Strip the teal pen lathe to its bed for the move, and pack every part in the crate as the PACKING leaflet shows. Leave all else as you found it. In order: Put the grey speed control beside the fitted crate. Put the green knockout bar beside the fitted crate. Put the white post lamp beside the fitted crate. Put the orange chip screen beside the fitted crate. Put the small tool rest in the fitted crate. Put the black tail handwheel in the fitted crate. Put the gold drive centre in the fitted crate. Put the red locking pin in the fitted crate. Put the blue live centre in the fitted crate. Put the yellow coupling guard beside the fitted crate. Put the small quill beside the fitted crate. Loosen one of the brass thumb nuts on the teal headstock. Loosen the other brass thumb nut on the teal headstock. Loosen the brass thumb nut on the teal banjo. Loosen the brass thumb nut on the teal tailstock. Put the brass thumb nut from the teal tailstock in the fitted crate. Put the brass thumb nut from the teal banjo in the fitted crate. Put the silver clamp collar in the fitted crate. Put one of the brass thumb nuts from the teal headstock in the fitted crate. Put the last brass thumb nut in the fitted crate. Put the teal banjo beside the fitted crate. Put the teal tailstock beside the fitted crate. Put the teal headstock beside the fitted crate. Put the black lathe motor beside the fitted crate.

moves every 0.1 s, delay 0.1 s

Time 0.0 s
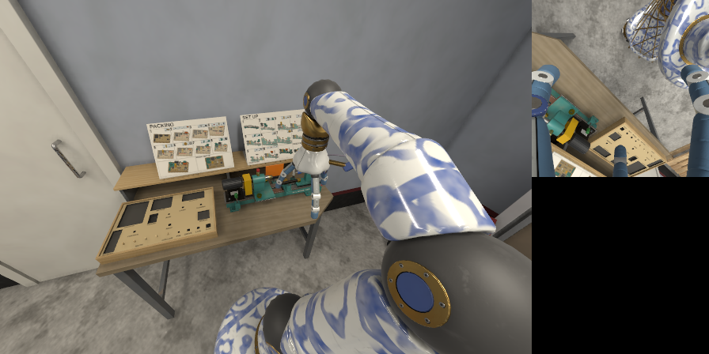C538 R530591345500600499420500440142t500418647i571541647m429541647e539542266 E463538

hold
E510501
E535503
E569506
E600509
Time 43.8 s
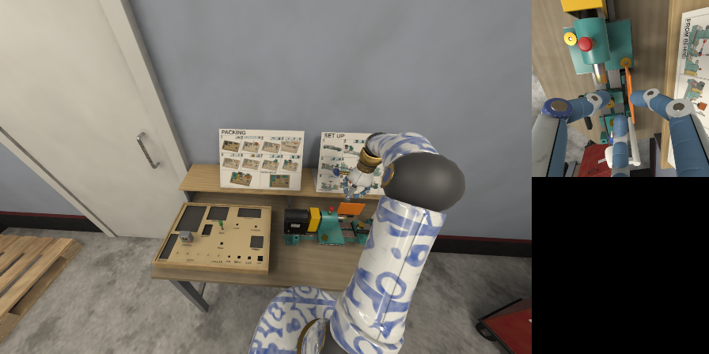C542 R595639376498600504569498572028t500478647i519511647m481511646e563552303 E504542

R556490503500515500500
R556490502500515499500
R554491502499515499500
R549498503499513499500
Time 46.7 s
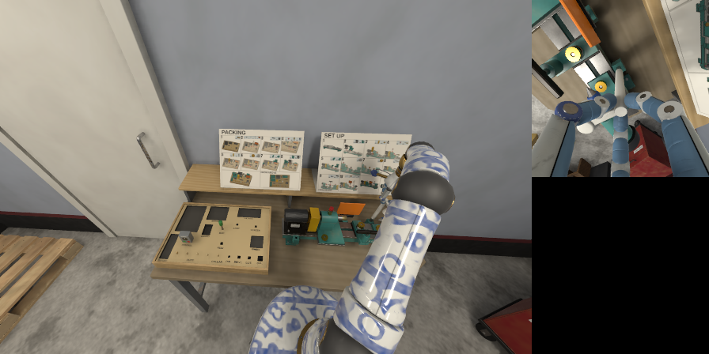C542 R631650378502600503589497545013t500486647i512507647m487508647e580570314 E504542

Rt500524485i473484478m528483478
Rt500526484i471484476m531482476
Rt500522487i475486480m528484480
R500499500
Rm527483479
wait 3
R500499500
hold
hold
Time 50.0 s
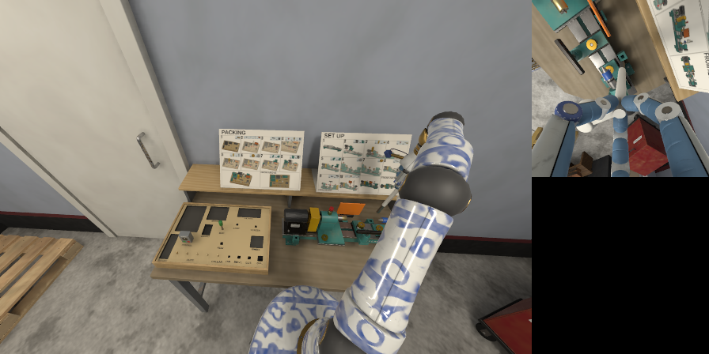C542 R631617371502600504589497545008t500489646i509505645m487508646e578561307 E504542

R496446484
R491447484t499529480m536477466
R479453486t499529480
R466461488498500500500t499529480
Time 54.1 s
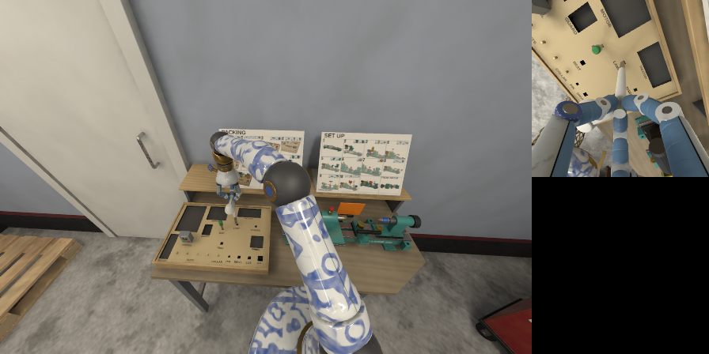C542 R465644376501600494588502548008t500489646i509505645m487508646e512566316 E504542

Rt497529480
R501501500t497529480
R501505500500500499500t497529480i470483475
R501507500t497529480
R500504500500500499500t497529480
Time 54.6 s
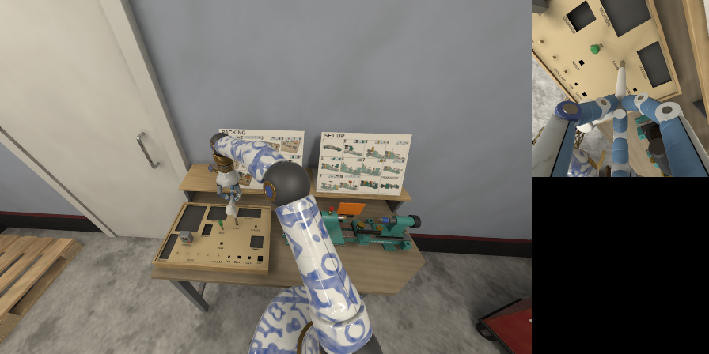C542 R465645376502600494588501548008t500489646i509505645m487508646e512566316 E504542

Rt497529480
Rt497529480
Rt497529480i471484475
Rt497529480
R500499501t497529480
R500501501t497529480m537476463
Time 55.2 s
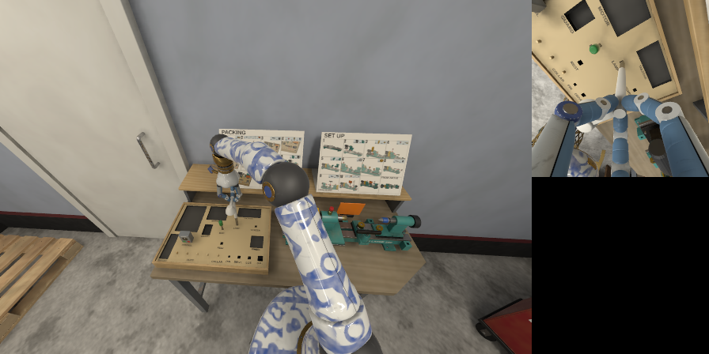C542 R465646377503600494588501548008t500489646i509505645m487508646e511567317 E504542

R500503500t497529480
R500503500t497529480
R500503500t497529480i471484476m536476464
Rt497529480
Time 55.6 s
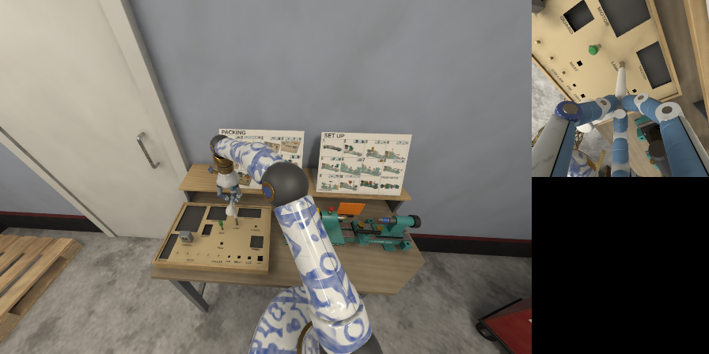C542 R465647377503600494588501548008t500489645i509505645m487508646e511567317 E504542

Rt497529480
Rt497529480
Rt497529480
Rt497529480
R500502500t497529480i472484476
R500498500t497529480
R500495500t497529480
R500493499t497529480
R501493499t497529480
Rt497529480i472484477
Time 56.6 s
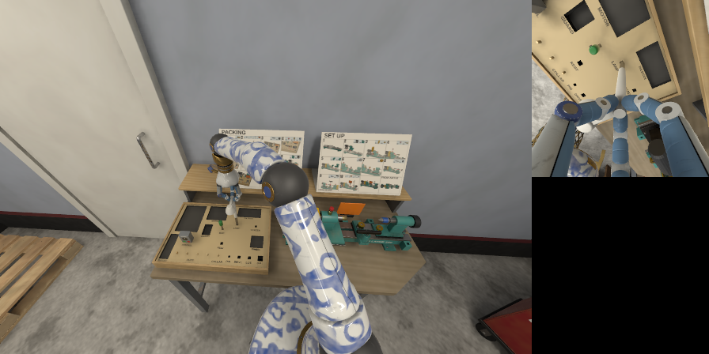C542 R465645377503600494588501548008t500489646i509505645m487508646e511567316 E504542

Rt497529480
Rt497529480
Rt497529480m537476463
R500501500t497529480
R500503499t497529480
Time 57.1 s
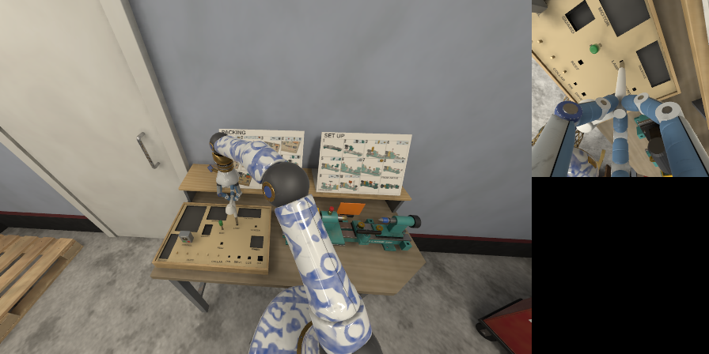C542 R465644377503600494588501548008t500489646i509505645m487508646e511567316 E504542

R500503499t497529480
Rt497529480
R500500500t497529480
Rt497529480
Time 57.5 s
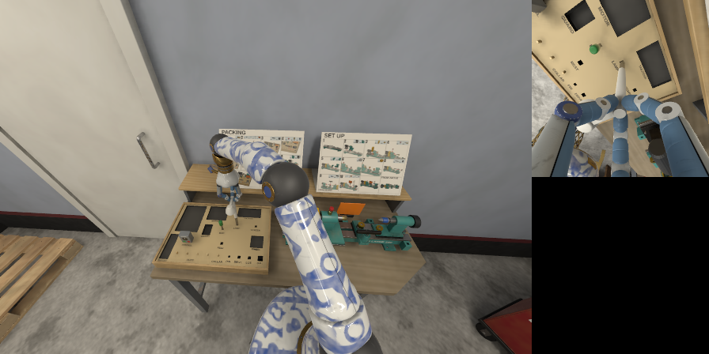C542 R465646377503600494588501548008t500489646i509505645m487508646e511567316 E504542

Rt497529480
R500500500t497529480
R500501500t497529480i473485478
R500502501t497529480
R500502500t496529480m536476463
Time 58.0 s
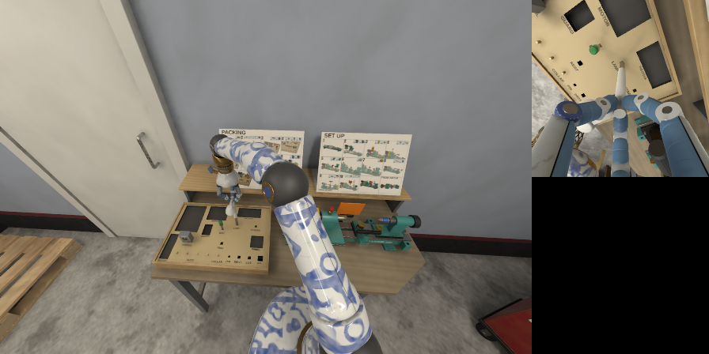C542 R465646377503600494588501548008t500489646i509505645m488508646e511567317 E504542

R500503500t496529480
R500504500t496529480
R500503500t496529480
Rt496529480
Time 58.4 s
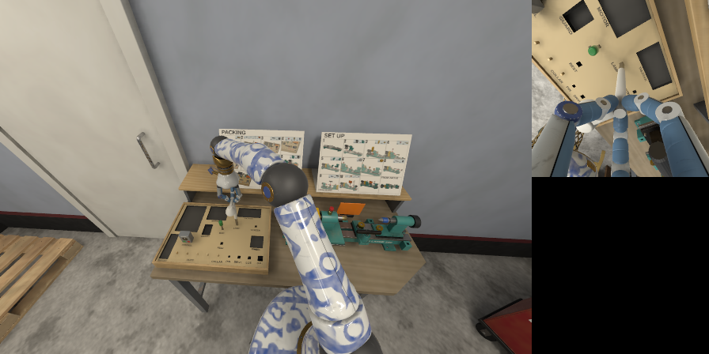C542 R465648377503600494588501548008t500489646i509505645m488508646e511568317 E504542

Rt496529480
Rt496529480
Rt496529480
R500503500t496529480
R500510500t496529480
R500516500t496529480i473485479
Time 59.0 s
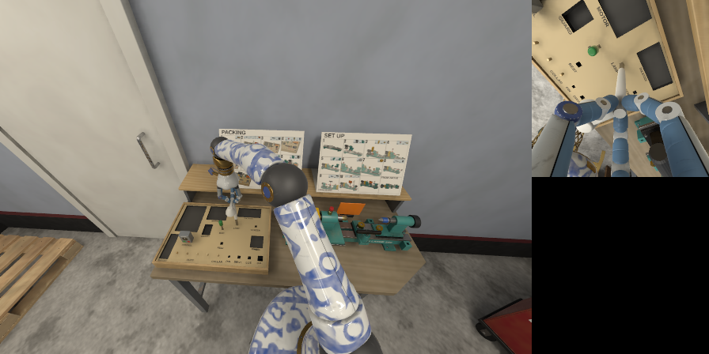C542 R465650377503600494588501548008t500489646i509505645m488508646e511568317 E504542

R500517500t496529480m536476464e503505505
R500512500t496529480m536476463e503503504
R501505500t496529480e501501501
Rt496529480m536476464
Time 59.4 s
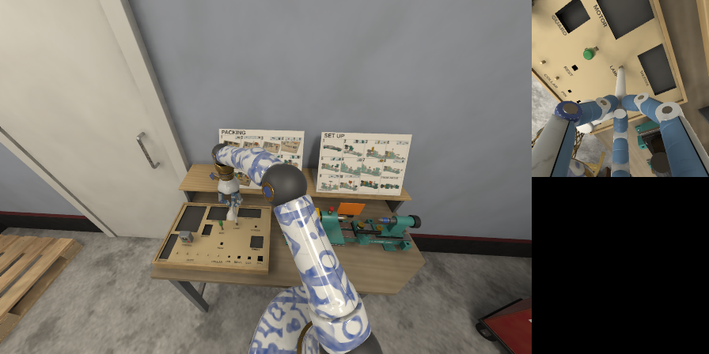C542 R465655377503600494588501548008t500489645i509505645m488508646e511570319 E504542

Rt496529480
Rt496529480
Rt498516491i485492491m521486485
Rt500499500i499500500m501500500
Ri501500500m499500500
Rt500499500i501500500m499500500
Rt500499499i501501499m499500499
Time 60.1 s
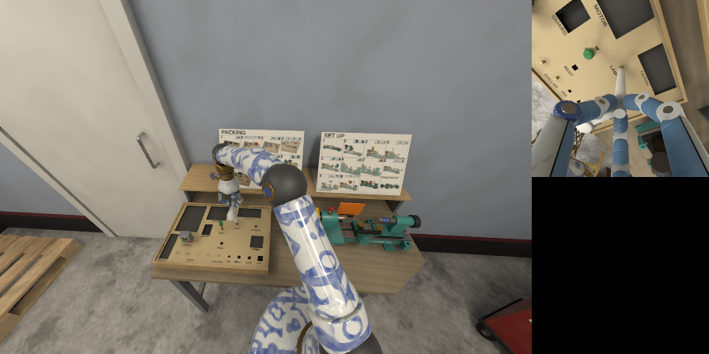C542 R465655377503600494588501548012t500487646i511506646m486509646e511570319 E504542

Rt500498499i502501499m499501499
Rt500493500i507505500m495503500
Rt500492501m494503500
Rt500495501i505503501m496502501
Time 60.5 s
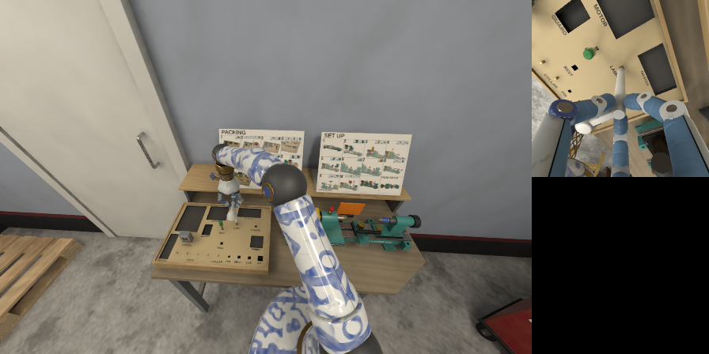C542 R465655377503600494588501548018t500483645i513507645m484510646e511570319 E504542

Rm500500501
hold
Rm501499500
Ri501501500
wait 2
R500488501
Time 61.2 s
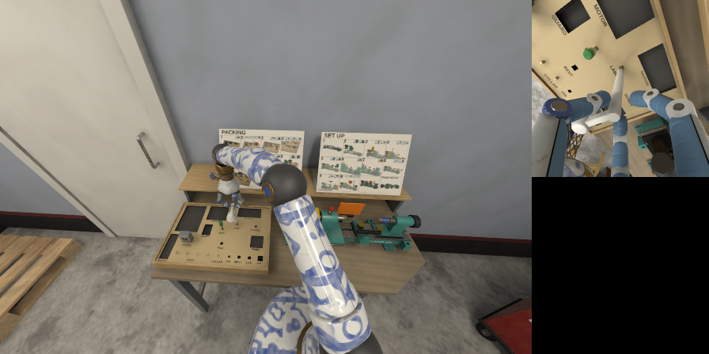C542 R465655377503600494588501548027t500478646i519511646m481511647e511570319 E504542

R501476501
R509468501501497501500
R521468501501493501500t500499500i501500500m499500500
R538479501500490500500
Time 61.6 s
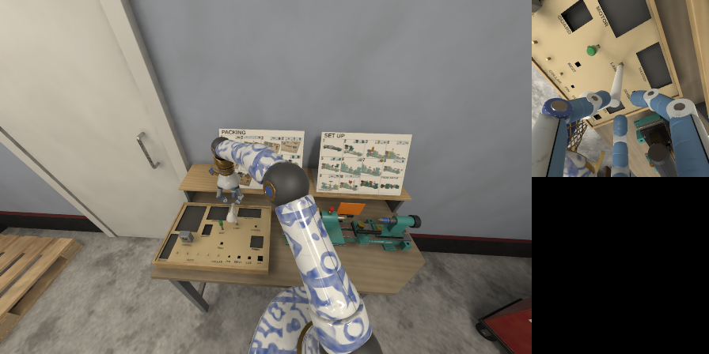C542 R467647377502600494587501550028t500478646i519511646m481511647e513567317 E504542

R550493502500489500500
R556500502500488500500
R558501502500488500500
R557501502500488500500
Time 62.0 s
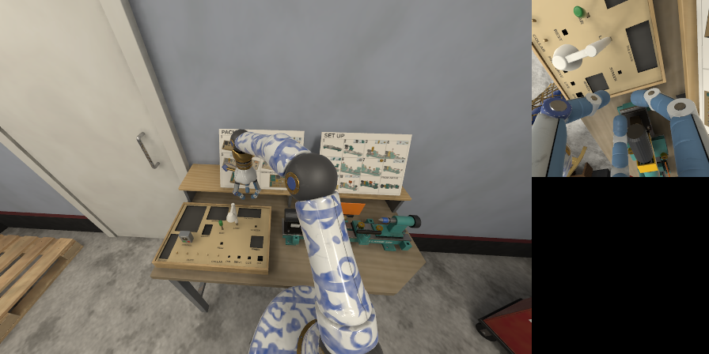C542 R485642378502600496578501563029t500477646i520511646m480511647e524558313 E504542

R557501502500488500500
R557501502501488500500
R557501501501488500500
R557501501500488500500e527495494
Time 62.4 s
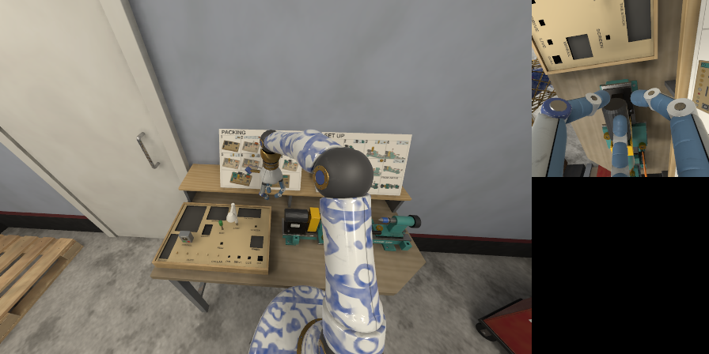C542 R513643379502600497564501577029t500477646i520511646m480511647e538552308 E504542

R557501502500488500500
R557501502500489500500
R556501502500489500500
R556501502501488500500
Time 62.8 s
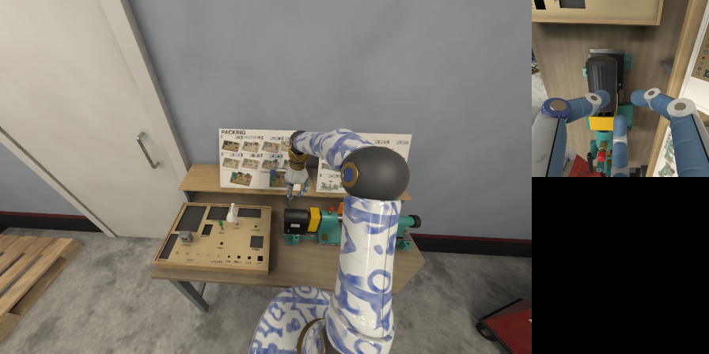C542 R534643380501600498551501586029t500477646i520511646m480511647e546551306 E504542

R557501502501488500500
R557501501500488500500
R557501502500488500500
R556501502501488500500
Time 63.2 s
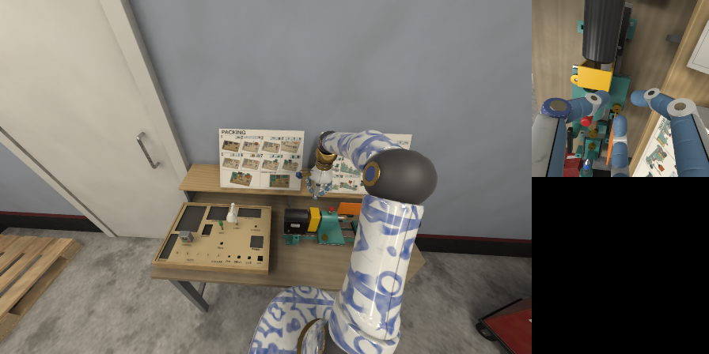C542 R558643381501600499535501594029t500477646i520511646m480511647e556552305 E504542

R557501501501488500500
R557501501500488500500
R556502502500488500500
R549508502501490500500e527514503
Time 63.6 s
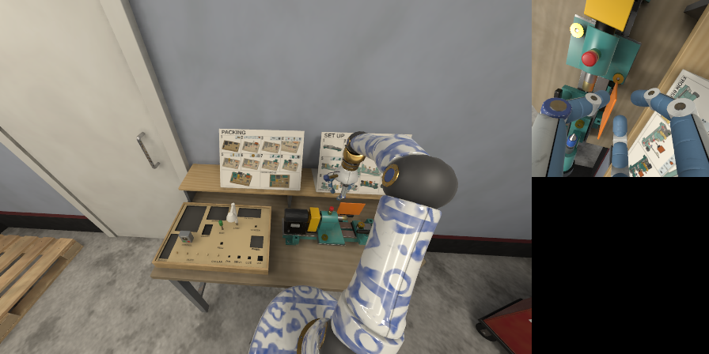C542 R582644381500600499518501598029t500477646i520511646m480511647e566555306 E504542

R540515501501492500500
R525518500501495499500
R510517500
R501510500
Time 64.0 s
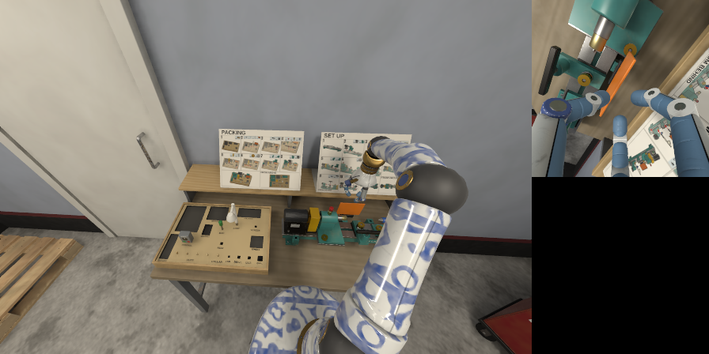C542 R599650382499600500506500600029t500477646i520511646m480511647e576562308 E504542

R500503500500500500500
R500500500
hold
R499501500
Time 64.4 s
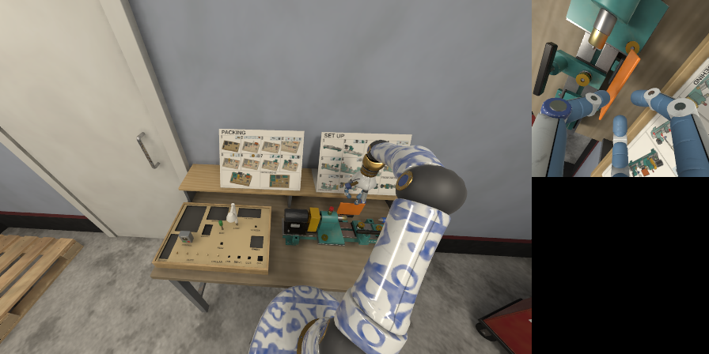C542 R600652382500600500505500600029t500477646i520511646m480511647e576562309 E504542

R499507499
R499514499
R499517499501499501500
R499517499
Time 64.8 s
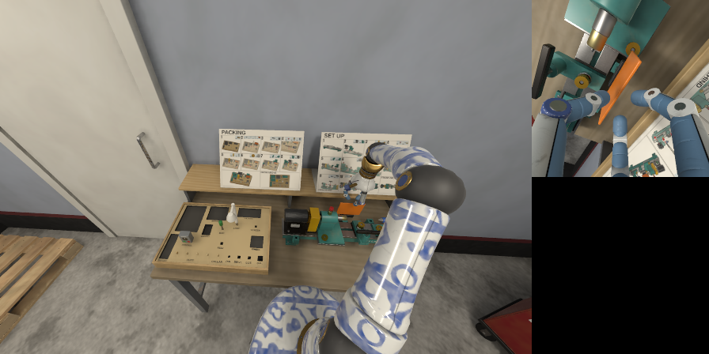C542 R599656382500600500505500600029t500477646i520511646m480511647e577563309 E504542

R499515500
R499512500
R500507500
hold
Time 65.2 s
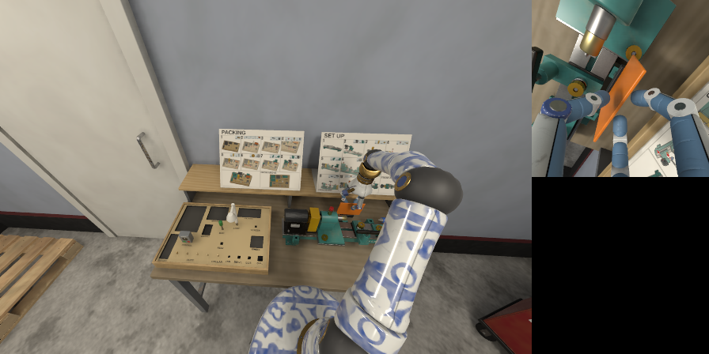C542 R599662381499600501505499600029t500477646i520511646m480511647e578565310 E504542

hold
Rt500502500i498499500m503499500
Rt500505500i496498500m505498500
Rm505498500
Rt500505500i496498500m505497500
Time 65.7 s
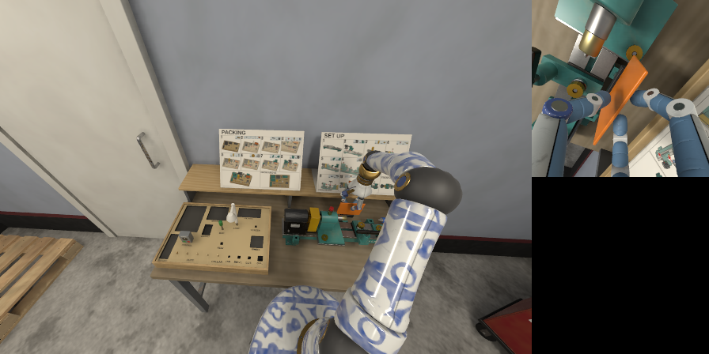C542 R599662381499600501505499600025t500480646i518510646m482510647e578565310 E504542

Rt500505500i496498500m505497500
Rt500505500i496498500m505497500
Rt500505500i496498500m505497499
Rt500505500i496498500m505497499
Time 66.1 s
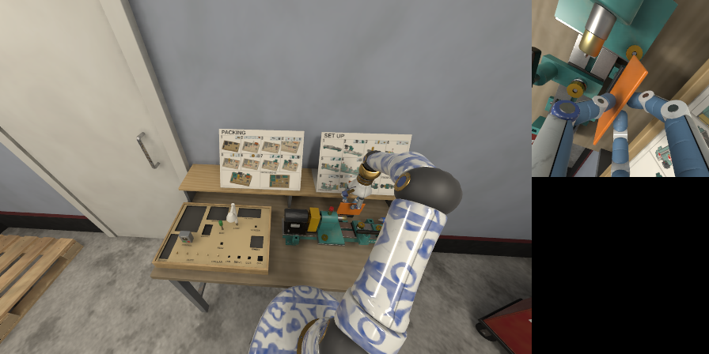C542 R599662381499600501505499600013t500486646i514508646m488507647e578565310 E504542

Rt500505500i496498500m505497500
Rt500499500i496497500m500499500
Ri496497500
Ri495496499m499500499
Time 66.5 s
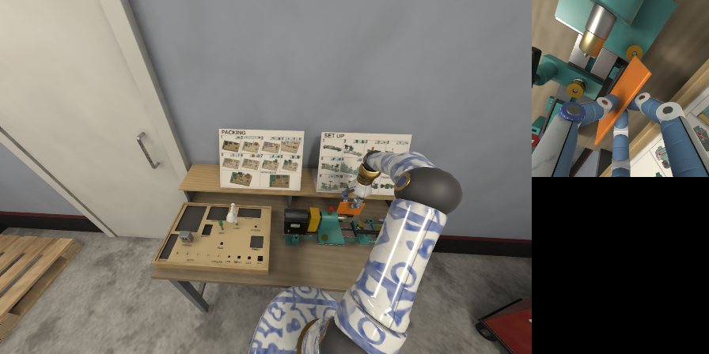C542 R599662381499600501505499600007t500488647i510506647m491506647e578565310 E504542

Ri495496499
Rt500508497i492495495m508495496
Rt500520489i479487483m523487484
Rt500529480i469481469m533481470
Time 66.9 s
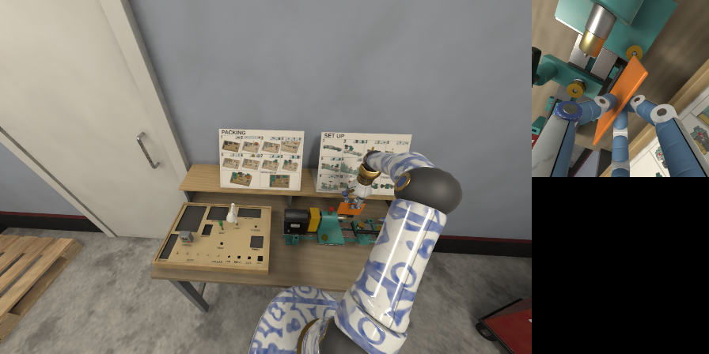C542 R599662381499600501505499600004t500487647i506504647m492505646e578565310 E504542

Rt500530478i467480465m534480466
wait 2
R500499500
R500498500
R500497500
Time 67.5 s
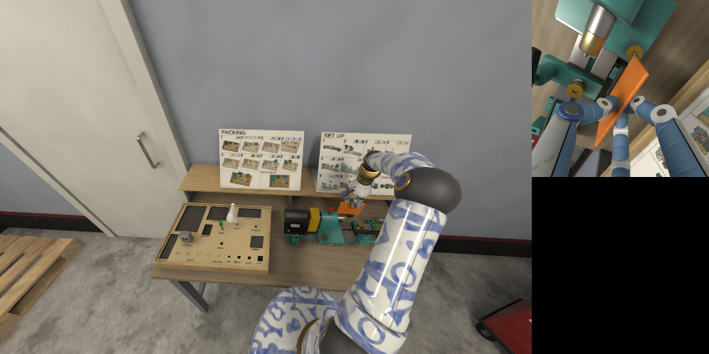C542 R599662381499600501505499600000t500490646i504504645m495504645e578565311 E504542

R500496500
R500492500
R500487499
R500481499
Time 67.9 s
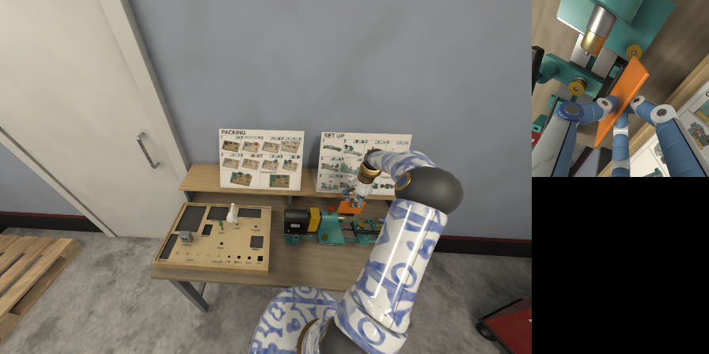C542 R599660381499600501505499600000t500490645i504504645m495504645e578564310 E504542

R500479500
R500480500
R500484500
R500491499
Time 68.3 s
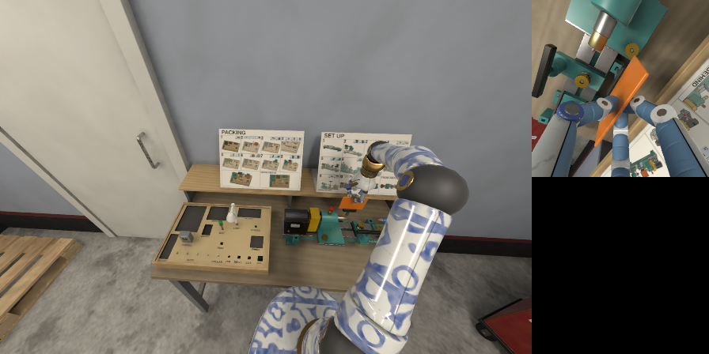C542 R599651381499600501505499600000t500490645i504504645m495504645e576561308 E504542

hold
R500499500
hold
R499497500
R500488500
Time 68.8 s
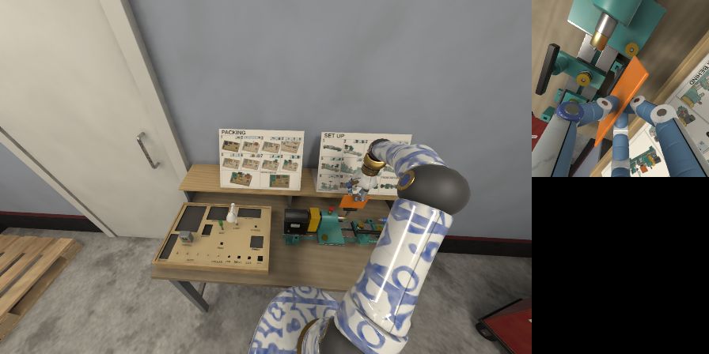C542 R599650381499600501505499600000t500490645i504504645m495504645e576561308 E504542

R499475500
R497461499
R492451499
R482449499
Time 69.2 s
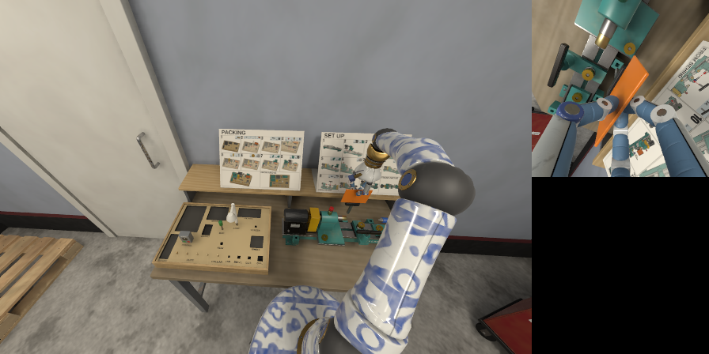C542 R598635381499600501505499600000t500490645i504504645m495504645e573557305 E504542

R471455498
R459467498499501500500
R450478497
R446488497
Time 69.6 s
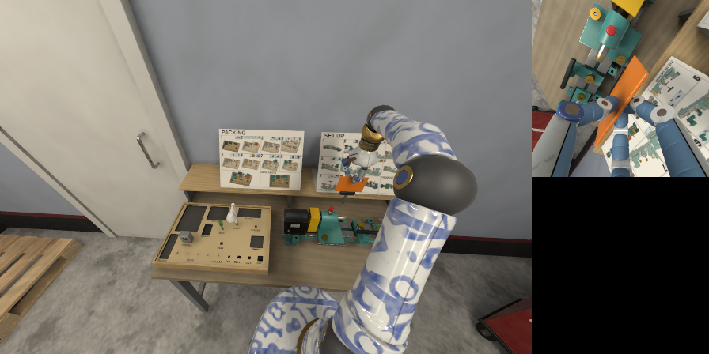C542 R585621381499600501505499600000t500490645i504504645m495504645e567552302 E504542

R444494497500500500500
R444497497
R444498497
R444497497e485496497
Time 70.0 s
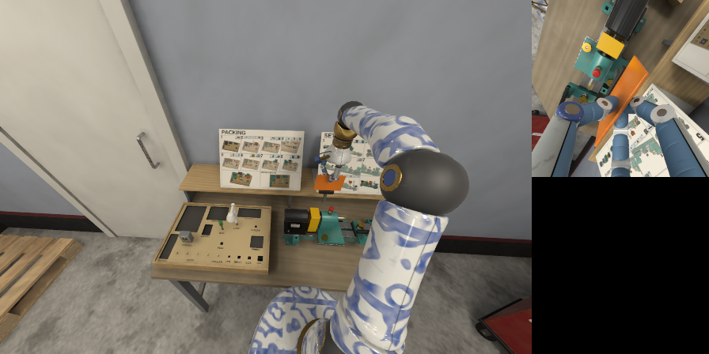C542 R558619379500600501506499600000t500490645i504504645m495504645e555547297 E504542

R445497497e486498499
R445497497e485499501
R444497497e484499503
R444497497e484501505
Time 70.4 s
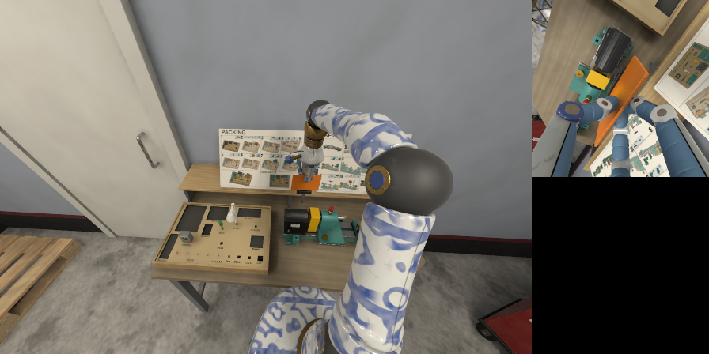C542 R537617378500600501506499600000t500490645i504504645m495504645e550546297 E504542

R444497497499501500500e484502507
R444498496e483504509
R444499497
R445506497
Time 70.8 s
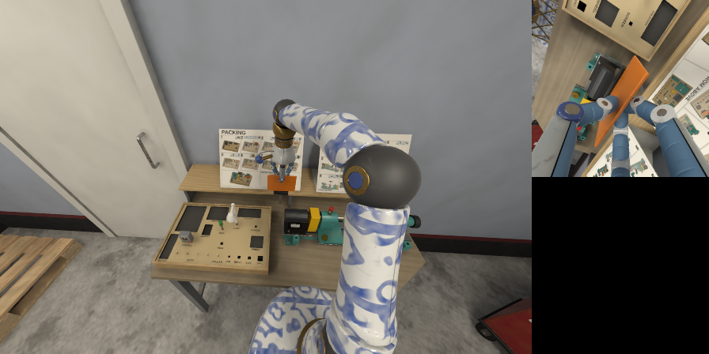C542 R513617376501600500507500600000t500490645i504504645m495504645e543547300 E504542

R448514498
R457529498
R468540498
R482549499
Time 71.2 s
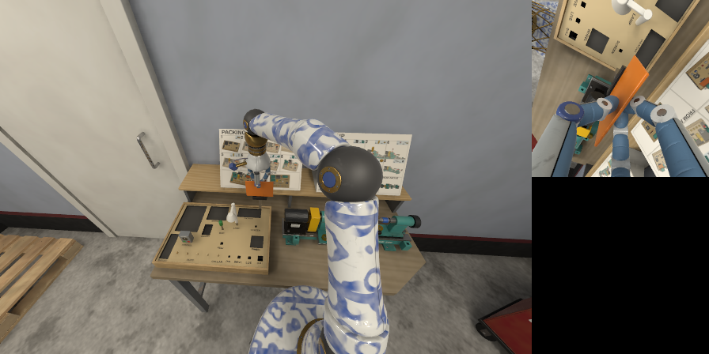C542 R492628375501600500507500600000t500490645i504504645m495504645e534552307 E504542

R492553500
R498551500
R500545500
R501533500
